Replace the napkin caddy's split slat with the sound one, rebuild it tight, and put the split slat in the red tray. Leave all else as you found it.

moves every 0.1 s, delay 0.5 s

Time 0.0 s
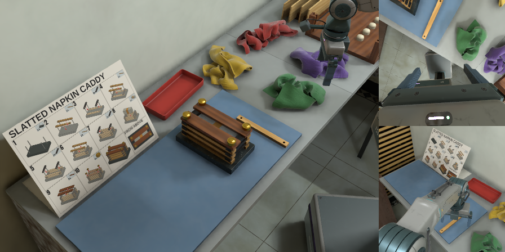C547 R604708501501600500508500600110e681620475

hold
B500500503
B500500511
B500500524
B500500537
R500500499 B500500548
B500500556
R500500499 B500500564
B500500571
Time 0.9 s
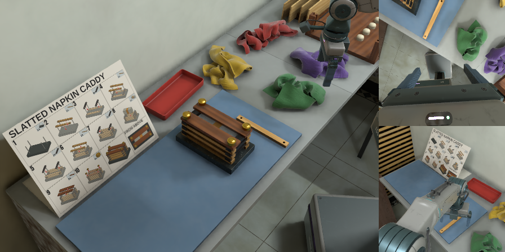C547 R603708498501600500506500600110e681620474

B500500576
B500500579
B500500581
B500500582
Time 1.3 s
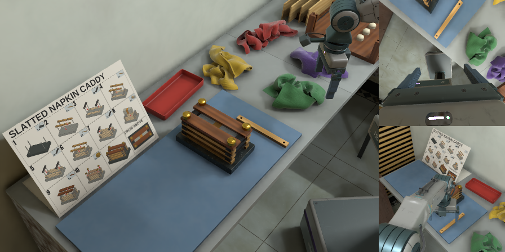C547 R600708484501600500492500600110e681620472

B500500580
B500500575
B500500569
B500500562
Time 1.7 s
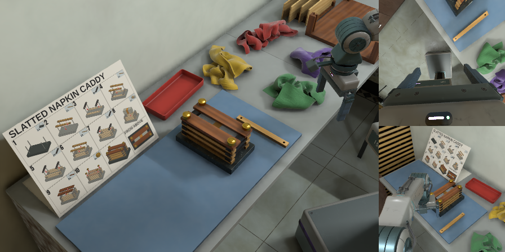C547 R600708458501600500468500595110e682620466

B500500553
B500500543
B500500532
B500500521
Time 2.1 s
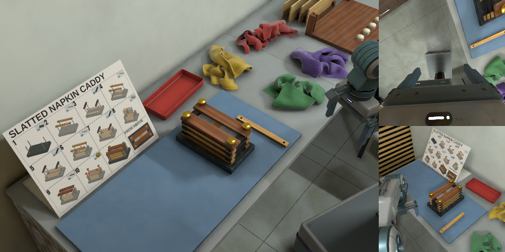C547 R606708436501600501448500585110e684620462

R499500501 B500500509
B505500501
B514500499
B525500499
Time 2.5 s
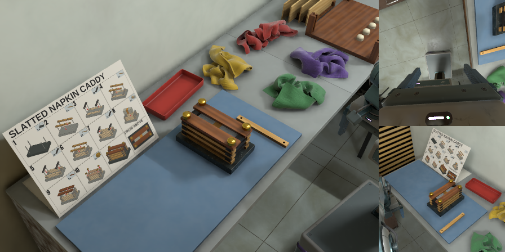C547 R611708424500600501437500577110e685620460

B535500500
B544500500
B552500500
B559500500
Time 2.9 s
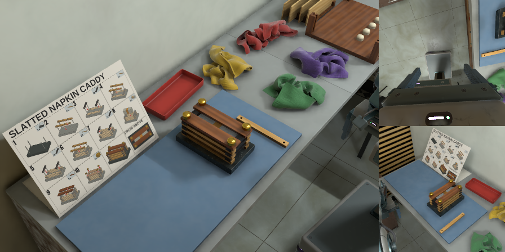C547 R610707421500600500435500576110e683620458

B564500500
B568500500
B569500500
B569500500
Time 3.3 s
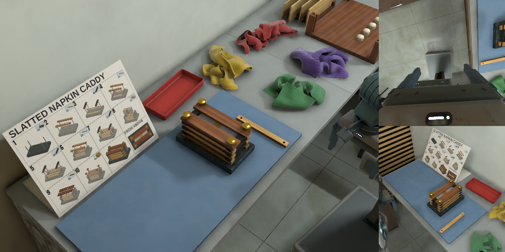C547 R599708412500600500435500576110e674620450

B567500500
B564500500
B559500500
B552500500
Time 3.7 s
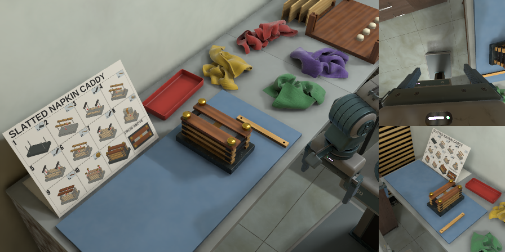C547 R575708391500600501435500576110e648620428

B544500500
B534500500
B524500500
B514500500
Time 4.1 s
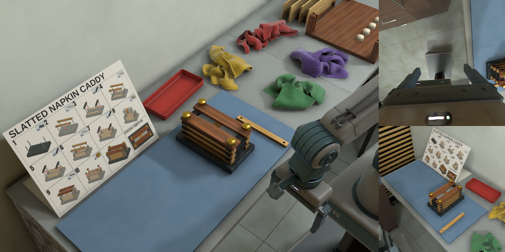C547 R556708376501600501435500576110e632620415

B505500498
B500500492
B499500481
B499500469
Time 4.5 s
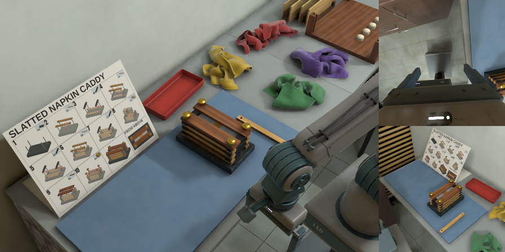C547 R543708364501600501435500576110e617620402

R499500501 B500500459
B500500451
B500500443
B500500436
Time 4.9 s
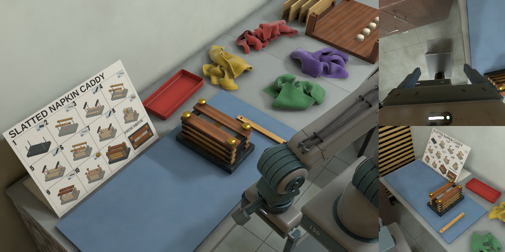C547 R541708365500600501437500578110e615620400

B500500429
B500500424
B500500420
R500500501 B500500418
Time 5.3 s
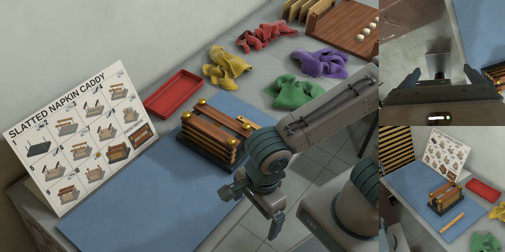C547 R535708378501600501448500586110e613620403

B500500416
B500500416
B500500418
B500500421
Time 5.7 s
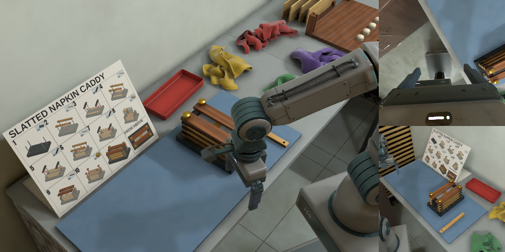C547 R530708400501600500468500595110e612620407

B500500426
B500500431
B500500438
B500500446
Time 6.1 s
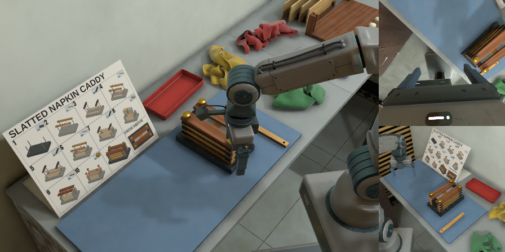C547 R530708422501600500489500599110e611620411

R500500499 B500500455
B500500465
B500500475
R499500500 B500500485
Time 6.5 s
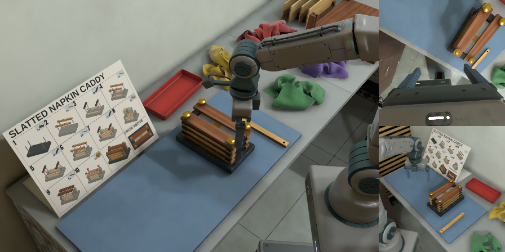C547 R534708443501600500510500599110e611620415

R499500499
hold
hold
hold
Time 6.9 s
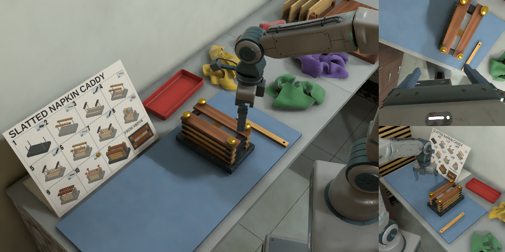C547 R539708455501600500523500597110e612620418

R502497507500522500460 B500500500
R505495514500544501460
R507498519500554501460
R507503519500554500465
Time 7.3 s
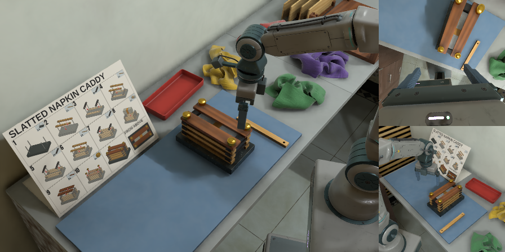C547 R539708456501600500524500597110e612620418

R506508518499554500500
R506512517500555500500
R506515515500555500500
R505517512500555500500
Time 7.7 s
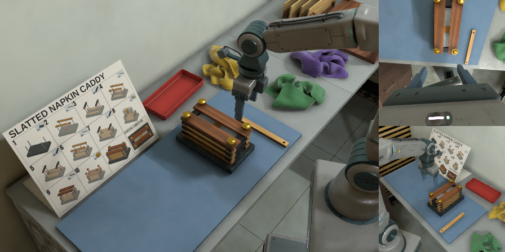C547 R541707461500600500569500573068e612620419

R504518510500555500500
R503519508500554500500
R502520506500554501500
R501521504500555501500
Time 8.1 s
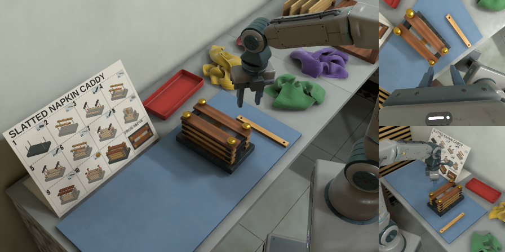C547 R543710467500600500599500511042e610620420

R502521503500555500500
R501521503500554500500
R500521502500554500500
R500520500500550500500
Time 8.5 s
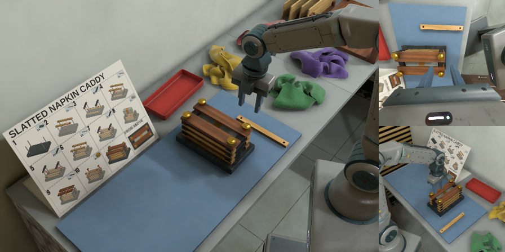C547 R545719472500600500571500429042e606620423

R500516500500532500500
R501510500500512501500
R500504500
R500502500500500500500
